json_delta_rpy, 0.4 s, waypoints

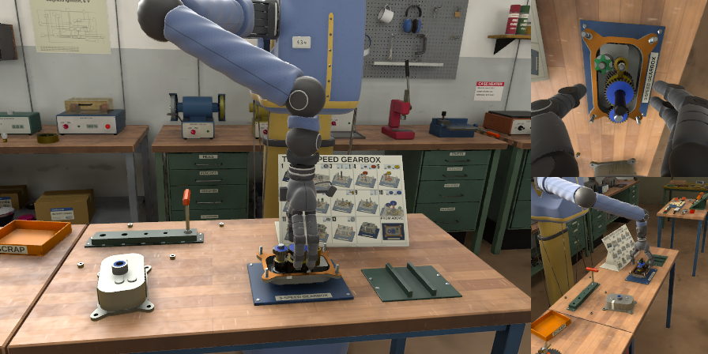R 801 -131 96, 2 0 -100, 100 8 2, 111, tips 0 -68 176, 15 66 178, -15 66 178. Base. Camera 1659 -272 552, -95 6 -31, 6 100 2

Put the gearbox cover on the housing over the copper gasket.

{"arm": {"position": {"x": 3.1, "y": -35.0, "z": 53.6}, "rotation": {"roll": 0.1, "pitch": 0.1, "yaw": 7.3}, "thumb": {"thumb_x": 0.0, "thumb_y": -0.3, "thumb_z": 0.0}, "index": {"index_x": 0.0, "index_y": 0.2, "index_z": 0.2}, "middle": {"middle_x": 0.0, "middle_y": 0.9, "middle_z": -0.2}}}
